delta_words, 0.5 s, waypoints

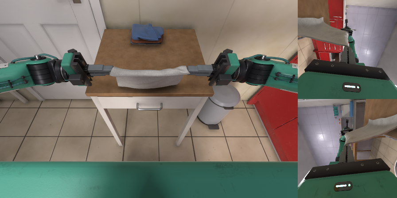R 133 332 332, -100 0 1, 0 99 13, 3. L -122 327 328, 100 -1 1, -1 -99 -12, 2. Base. Head 0 56. Camera 1289, 0 83 56, 100 0 0

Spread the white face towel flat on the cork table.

R up 27 away 8 tipaway 15 close 2 L up 27 away 7 tipaway 15 cw 1 close 2 B500500500 E500500
